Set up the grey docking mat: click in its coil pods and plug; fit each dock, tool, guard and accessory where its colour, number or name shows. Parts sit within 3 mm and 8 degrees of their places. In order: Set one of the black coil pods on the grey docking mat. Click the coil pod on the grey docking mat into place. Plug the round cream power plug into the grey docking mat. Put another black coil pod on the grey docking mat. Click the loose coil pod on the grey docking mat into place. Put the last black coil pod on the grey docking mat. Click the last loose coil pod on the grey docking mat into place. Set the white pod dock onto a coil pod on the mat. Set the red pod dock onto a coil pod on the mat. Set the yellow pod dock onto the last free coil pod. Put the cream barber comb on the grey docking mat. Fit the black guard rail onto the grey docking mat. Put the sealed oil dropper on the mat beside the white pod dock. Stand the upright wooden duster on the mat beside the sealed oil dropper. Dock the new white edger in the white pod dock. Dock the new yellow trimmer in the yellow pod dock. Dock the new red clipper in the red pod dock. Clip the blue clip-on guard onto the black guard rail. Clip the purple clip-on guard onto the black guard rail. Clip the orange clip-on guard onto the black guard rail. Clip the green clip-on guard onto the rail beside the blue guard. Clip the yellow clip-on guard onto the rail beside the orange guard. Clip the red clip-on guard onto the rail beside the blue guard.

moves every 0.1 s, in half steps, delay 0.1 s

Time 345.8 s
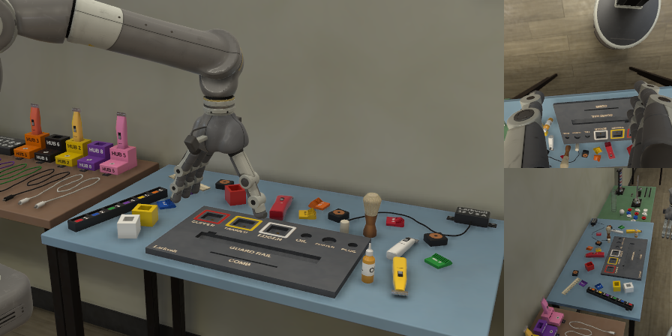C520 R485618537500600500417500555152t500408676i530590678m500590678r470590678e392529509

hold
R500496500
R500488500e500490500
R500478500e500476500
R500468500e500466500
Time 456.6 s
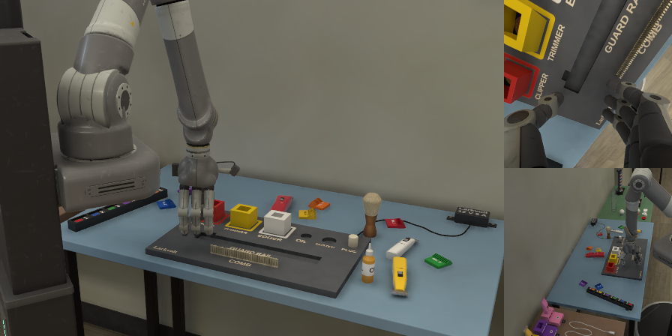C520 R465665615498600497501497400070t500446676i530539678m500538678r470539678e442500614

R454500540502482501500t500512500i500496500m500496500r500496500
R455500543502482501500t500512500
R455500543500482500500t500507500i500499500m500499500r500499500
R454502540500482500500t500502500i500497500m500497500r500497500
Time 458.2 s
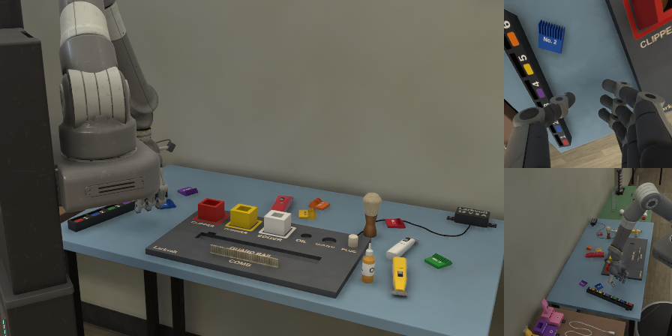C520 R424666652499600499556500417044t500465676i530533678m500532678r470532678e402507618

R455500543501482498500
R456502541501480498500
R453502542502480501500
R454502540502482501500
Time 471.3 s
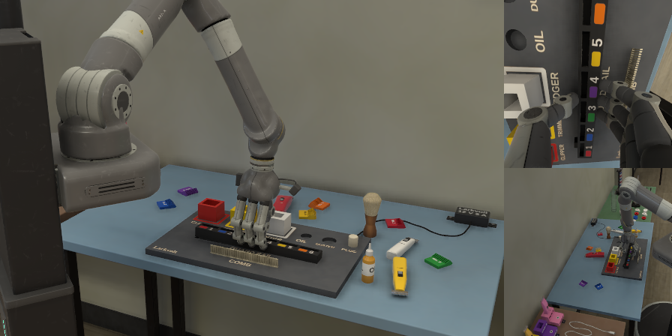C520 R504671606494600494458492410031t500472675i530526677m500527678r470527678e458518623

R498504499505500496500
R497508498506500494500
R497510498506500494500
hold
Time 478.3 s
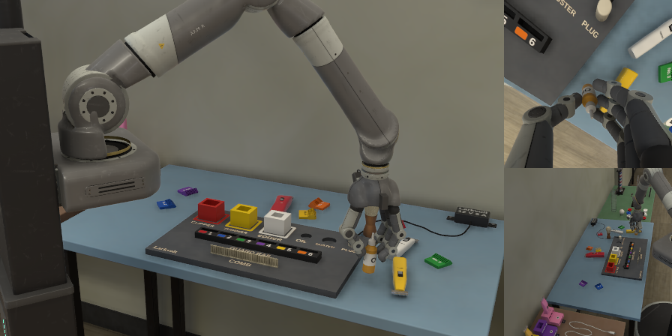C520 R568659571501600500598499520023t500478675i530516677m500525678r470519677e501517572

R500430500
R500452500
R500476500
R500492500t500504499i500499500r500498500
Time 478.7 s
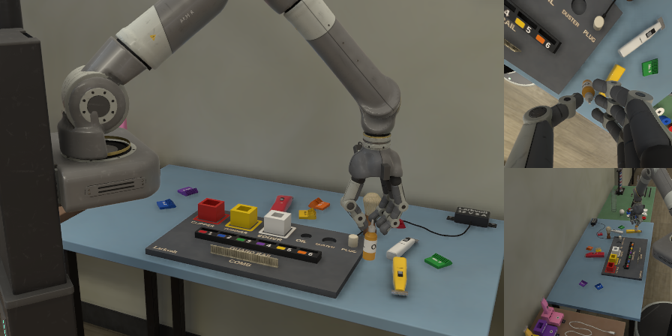C520 R568644571501600500598499520016t500481674i530516677m500520677r470519677e495508572

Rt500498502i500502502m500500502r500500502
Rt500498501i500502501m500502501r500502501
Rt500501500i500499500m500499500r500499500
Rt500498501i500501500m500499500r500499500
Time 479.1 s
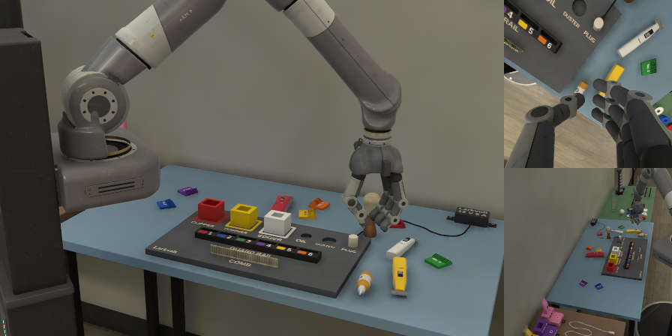C520 R568643571500600500598500520014t500482675i530517678m500519678r470519678e494507572

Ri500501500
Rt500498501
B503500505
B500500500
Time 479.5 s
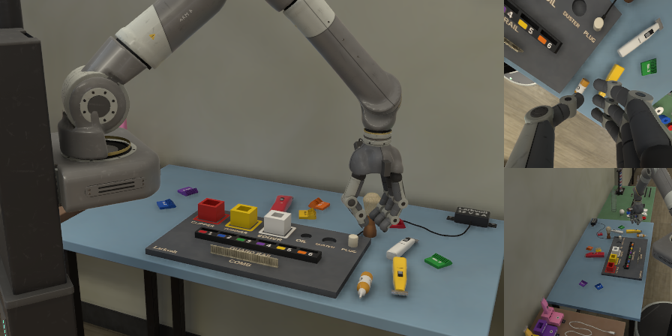C520 R568643571500600500598500520014t500481676i530518678m500518678r470518678e494507572

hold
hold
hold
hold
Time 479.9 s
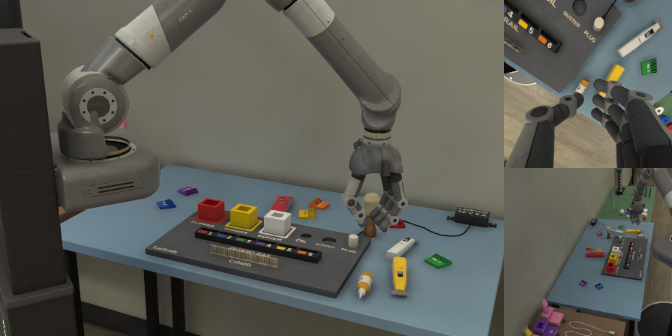C520 R567643571500600500598499520014t500480676i530518678m500518678r470518678e494507572

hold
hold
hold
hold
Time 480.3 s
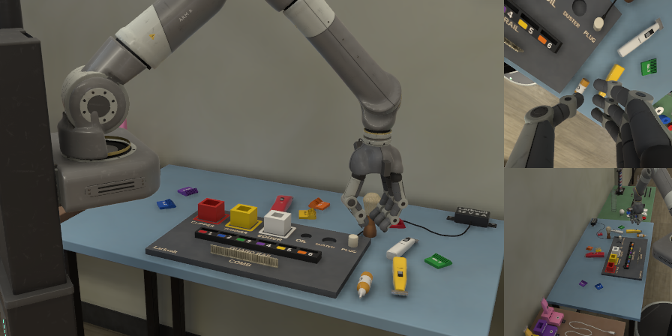C520 R568643571500600500598500520014t500480676i530518678m500518678r470518678e494507572

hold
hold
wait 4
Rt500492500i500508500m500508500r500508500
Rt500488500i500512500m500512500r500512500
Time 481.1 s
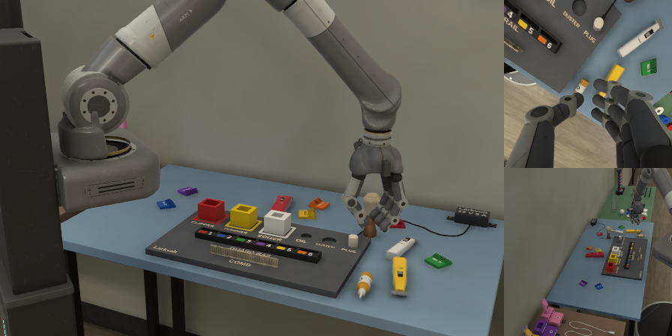C520 R568643571500600500598500520014t500480676i530518678m500518678r470518678e494507572

Rm500510500
hold
hold
hold
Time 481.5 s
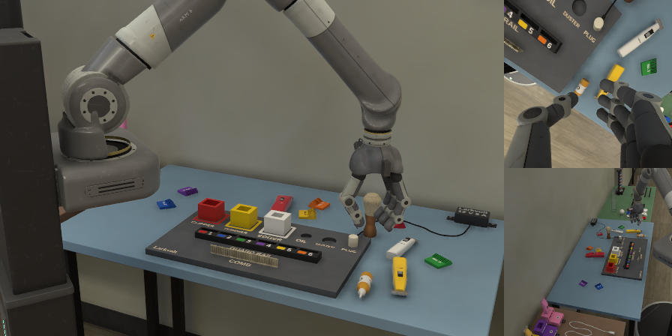C520 R568643571500600500598500520037t500469676i530529678m500529678r470529678e494507572

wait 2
R498502492500508500500
R494510482503518499500
R488542467506532499500
R484574453508546498500
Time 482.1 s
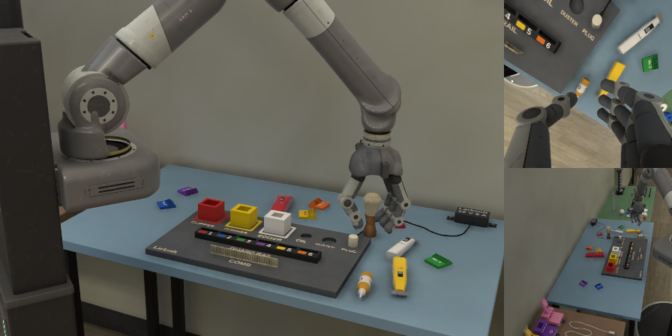C520 R567644569501600501599499514037t500469676i530530678m500529678r470530678e494507571

R482592449510552499500
R483588452509550501500
R486566466507534500500
R494540482504518498500
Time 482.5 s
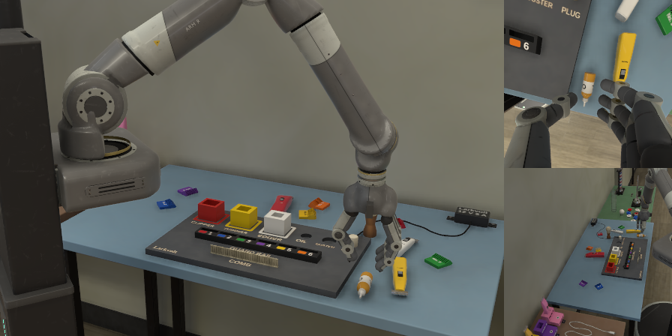C520 R563662559502600507597500476037t500469676i530530678m500529678r470530678e502515565

R497518493
R498506499500502500500
hold
hold
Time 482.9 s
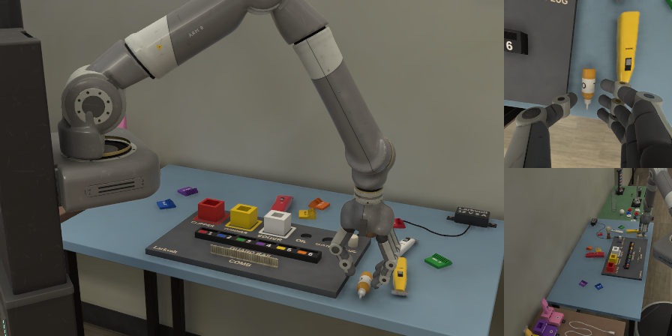C520 R563668557503600508595500468037t500469676i530530678m500529678r470530678e505518562

hold
R500516500
R500534500
R500540500
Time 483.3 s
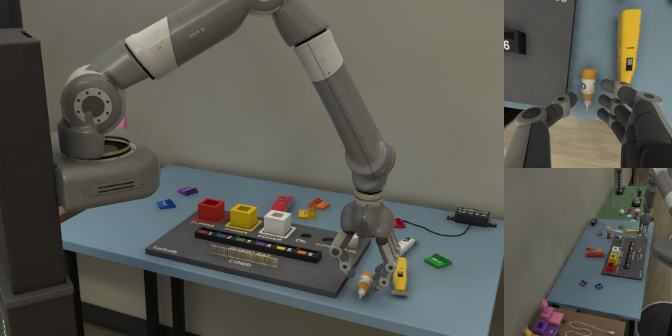C520 R563671557503600508595500468037t500469676i530530678m500529678r470530678e505519562

R500536500
R500520500
hold
R500500500
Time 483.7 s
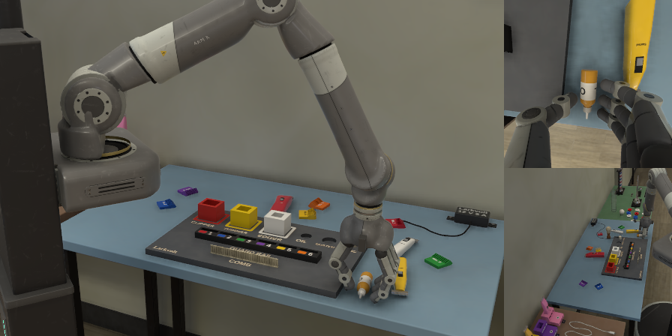C520 R563677557503600508595500468037t500469676i530530678m500529678r470530678e509525561

hold
Rt500504500i500497500m500496500r500496500
Rt500512500i500489500m500488500r500488500
Rt500511500i500489500
Rt500502500i500499500m500499500r500499500
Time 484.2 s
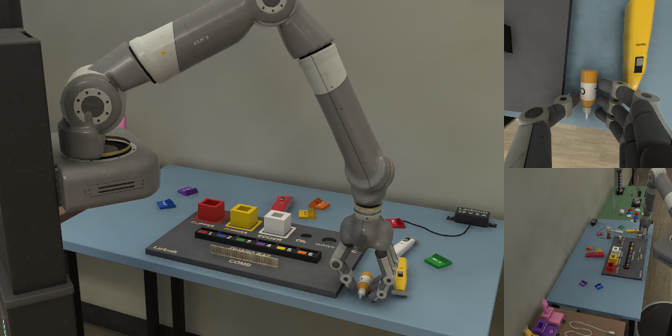C520 R563677557503600508595500468025t500475676i530524678m500523678r470523678e509524561

Rt500505497i500500499m500498498r500500499
Rt500510495i500498498m500495497r500498498
R500498500t500513495i500494498m500492497r500495498
R500484500502502501500t500511496
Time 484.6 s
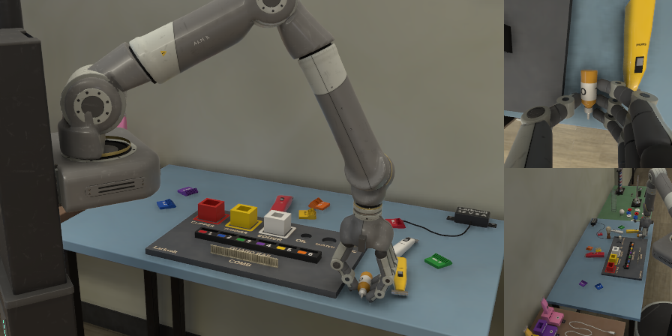C520 R563677557503600508595500468023t500478674i530523677m500524678r470520677e509524561

R497470501504510500500i500494498m500490497r500497499
R487464502515532502500t500510497i500493498m500489497
R477466502527552505500
R474474500534564509500
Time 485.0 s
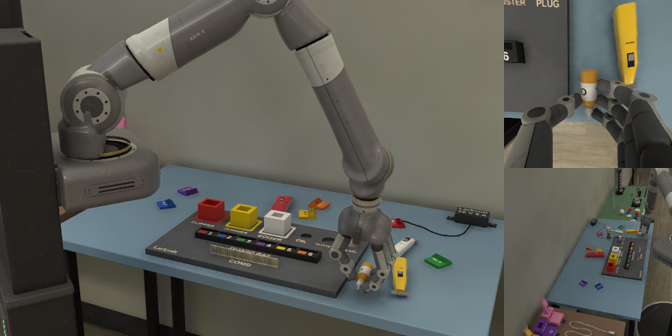C520 R561670557504599516588504453022t500478674i530522677m500524678r470518676e506520559

R471482501538568514500
R471490505541570518500
R471490505540568522500
R470492503542566528500
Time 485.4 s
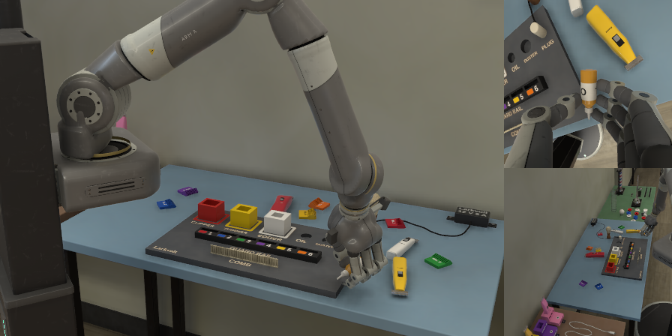C520 R554667558507591540551531420022t500478675i530522677m500524678r470518676e504516542

R472492504542564531500
R472494504543560536500
R469494504544558539500
R471494505544554543500
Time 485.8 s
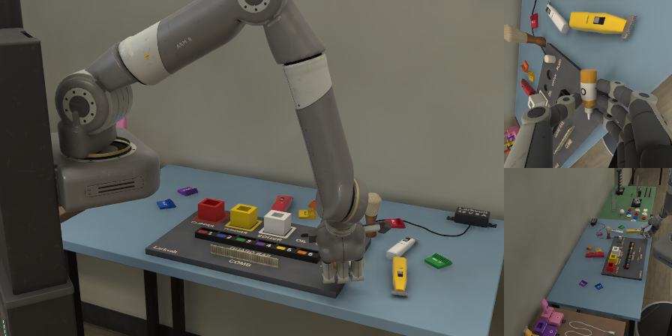C520 R548665560511577563499563423022t500478675i530522677m500524678r470518676e504519530

R471494505544550546500
R472494504544546551500
R471494505545542553500
R471494505544538555500
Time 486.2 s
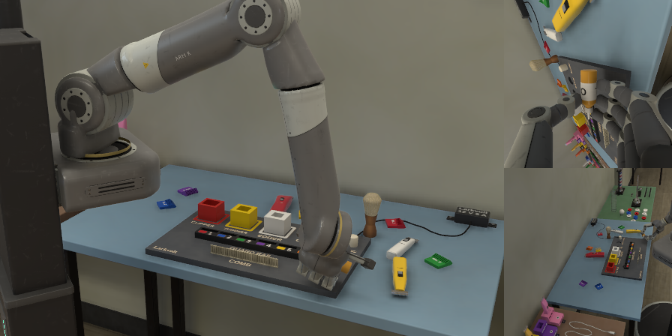C520 R542663561513557581448573457022t500478675i530522677m500524678r470518676e506527520

R471494505545536556500
R471494505546530559500
R471496505547526562500
R472498507546520563500
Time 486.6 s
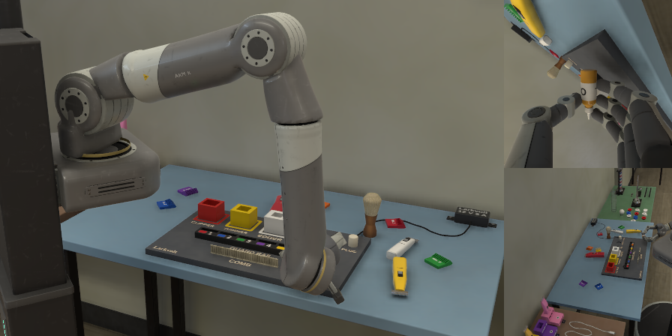C520 R535661563516534593412548497022t500478675i530522677m500524678r470518676e508539512

R471500508545516561500
R477512507537510551500
R483524504526504535500
R492528502513502517500
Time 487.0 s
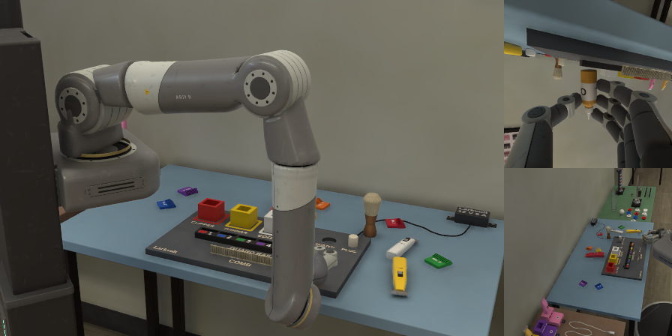C520 R530662564516512598401505516022t500478675i530522677m500524678r470518676e510554506

R497522501
R500512500500500500500
hold
hold
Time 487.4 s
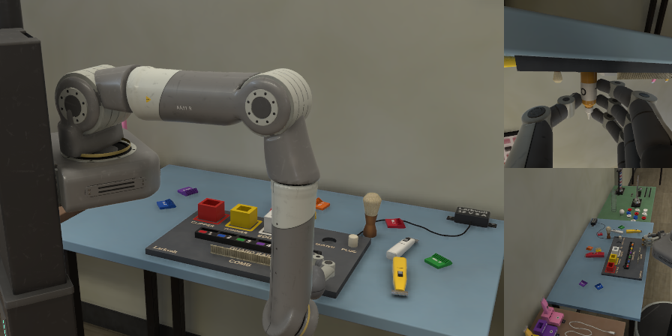C520 R529666564516509598401500516022t500478675i530522677m500524678r470518676e510561505

Rt500508498i500496499m500492498
Rt500503499i500499500m500497499r500499500
Rt500499500i500501500m500501500r500501500
Rt500498500i500502500m500502500r500503500
R499500502t500497500i500503500m500503500r500504500
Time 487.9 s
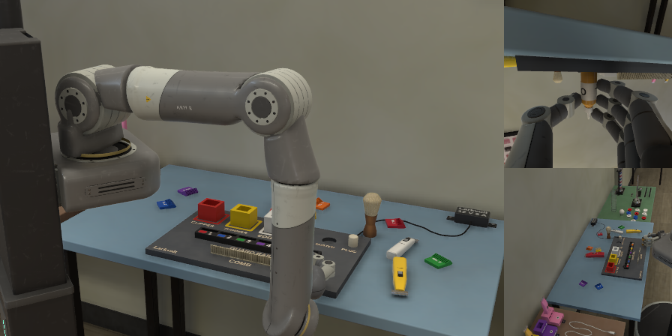C520 R529666564516509598401500516024t500477675i530523677m500525678r470518676e510561505

Rt500496500i500504500m500504500r500505500
Rt500494500i500504500m500504500r500507501
Ri500503500m500502500r500507501
Rt500496501
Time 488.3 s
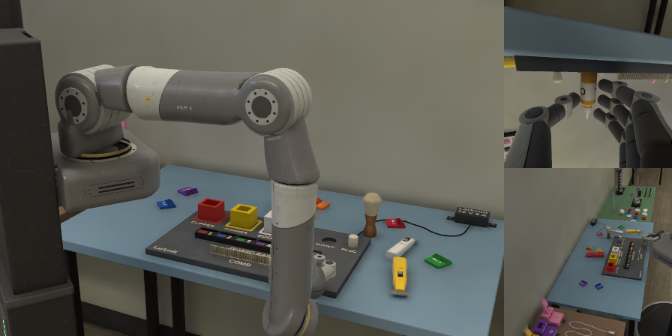C520 R529666565516509598401500516033t500473675i530527677m500529678r470523676e510561505

Ri500502501r500503501
R499500497r500502501
R498498485t500499500
R496494469
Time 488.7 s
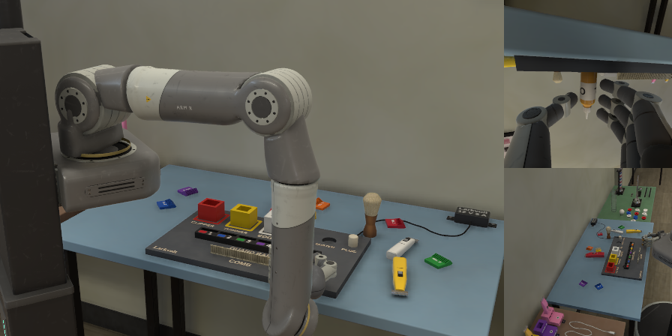C520 R529666564516509598401500516037t500469676i530529678m500529678r470529678e510561505

R492478455496500495500
R492462453490498487500
R496460476472494469500
R501466503457488452500
